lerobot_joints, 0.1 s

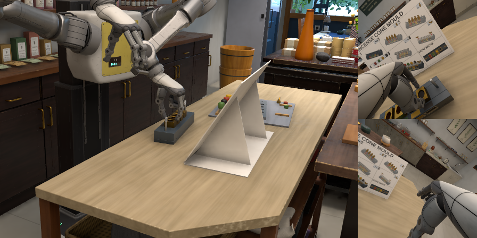R joints 92 103 -74 98 -81 67 -162, 561 -451 1144, 0 0 -100, 100 0 0, 104, tips 9 -10 133, 25 112 135, 6 113 135, -11 113 131. L joints 116 9 -103 107 76 -80 143, 521 -179 916, 1 0 -100, -95 -32 -2, 16, tips 15 -27 134, 16 -73 135, 7 -46 73, -11 -44 66. Torso joints 650. Base. Camera 1300 -1254 1337, -54 78 -31, 81 58 4
{"right_j1.pos": 91.7, "right_j2.pos": 102.9, "right_j3.pos": -74.4, "right_j4.pos": 98.1, "right_j5.pos": -81.4, "right_j6.pos": 67.2, "right_j7.pos": -162.0, "right_grip.pos": 100, "right_thumb_x.pos": 8.8, "right_thumb_y.pos": -10.0, "right_thumb_z.pos": 133.1, "right_index_x.pos": 24.9, "right_index_y.pos": 112.3, "right_index_z.pos": 134.9, "right_middle_x.pos": 6.5, "right_middle_y.pos": 112.7, "right_middle_z.pos": 135.3, "right_ring_x.pos": -11.4, "right_ring_y.pos": 113.1, "right_ring_z.pos": 131.3, "left_j1.pos": 116.3, "left_j2.pos": 8.7, "left_j3.pos": -102.9, "left_j4.pos": 106.8, "left_j5.pos": 76.3, "left_j6.pos": -79.5, "left_j7.pos": 142.8, "left_grip.pos": 16, "left_thumb_x.pos": 14.7, "left_thumb_y.pos": -27.1, "left_thumb_z.pos": 134.3, "left_index_x.pos": 16.1, "left_index_y.pos": -72.8, "left_index_z.pos": 135.2, "left_middle_x.pos": 7.1, "left_middle_y.pos": -46.0, "left_middle_z.pos": 72.8, "left_ring_x.pos": -10.6, "left_ring_y.pos": -44.3, "left_ring_z.pos": 66.0, "t1.pos": 649.6, "forward.pos": 0.0, "left.pos": 0.0, "turn_left.pos": 0.0}

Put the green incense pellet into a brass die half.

{"right_j1.pos": 91.7, "right_j2.pos": 102.9, "right_j3.pos": -74.4, "right_j4.pos": 98.1, "right_j5.pos": -81.4, "right_j6.pos": 67.2, "right_j7.pos": -161.9, "right_grip.pos": 100, "right_thumb_x.pos": 8.8, "right_thumb_y.pos": -9.9, "right_thumb_z.pos": 133.1, "right_index_x.pos": 24.9, "right_index_y.pos": 112.2, "right_index_z.pos": 134.9, "right_middle_x.pos": 6.5, "right_middle_y.pos": 112.7, "right_middle_z.pos": 135.4, "right_ring_x.pos": -11.4, "right_ring_y.pos": 113.0, "right_ring_z.pos": 131.4, "left_j1.pos": 116.6, "left_j2.pos": 9.3, "left_j3.pos": -102.6, "left_j4.pos": 107.2, "left_j5.pos": 76.6, "left_j6.pos": -79.6, "left_j7.pos": 142.4, "left_grip.pos": 16, "left_thumb_x.pos": 14.4, "left_thumb_y.pos": -26.6, "left_thumb_z.pos": 134.3, "left_index_x.pos": 15.9, "left_index_y.pos": -73.5, "left_index_z.pos": 135.2, "left_middle_x.pos": 7.1, "left_middle_y.pos": -47.4, "left_middle_z.pos": 78.7, "left_ring_x.pos": -10.6, "left_ring_y.pos": -43.3, "left_ring_z.pos": 71.0, "t1.pos": 649.6, "forward.pos": 0.0, "left.pos": 0.0, "turn_left.pos": 0.0}
